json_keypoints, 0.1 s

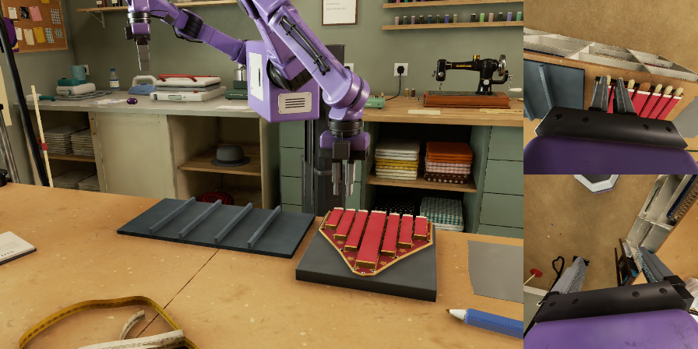R 487 41 314, 0 0 -100, 0 100 0, 94. L 86 649 75, 0 0 -100, -84 54 0, 15. Camera 455 1491 408, -21 -93 -31, -97 23 -3
{"right": {"points": [487.4, 41.2, 434.1, 487.2, -15.8, 314.1, 487.2, 98.2, 314.1]}, "left": {"points": [86.5, 648.6, 194.5, 71.8, 658.5, 74.6, 101.0, 639.5, 74.5]}}

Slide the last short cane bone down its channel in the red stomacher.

{"right": {"points": [487.2, 40.9, 434.2, 487.1, -16.0, 314.2, 487.1, 98.0, 314.3]}, "left": {"points": [69.5, 666.1, 245.3, 37.9, 686.5, 125.4, 100.7, 645.9, 125.2]}}
